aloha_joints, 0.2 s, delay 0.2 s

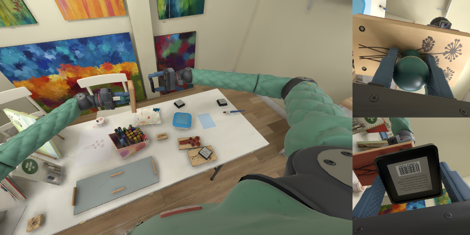R joints 63 56 -77 104 -11 43 -5, 743 -122 410, 0 100 0, 7 0 100, 75. L joints 51 43 -63 100 136 -42 14, 760 23 342, -1 -99 -16, 0 -16 99, 38. Torso joints 816. Base. Camera 137 -29 831, 61 -23 -76, -35 -94 0
[0.887, 0.755, -1.102, 1.750, 2.373, -0.740, 0.240, 0.35, 1.091, 0.973, -1.341, 1.817, -0.192, 0.746, -0.087, 0.68, 0.816, 0.000, 0.000, 0.000]

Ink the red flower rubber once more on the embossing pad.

[0.815, 0.671, -1.026, 1.743, 2.454, -0.699, 0.157, 0.00, 1.092, 0.974, -1.341, 1.820, -0.193, 0.744, -0.088, 0.59, 0.816, 0.000, 0.000, 0.000]
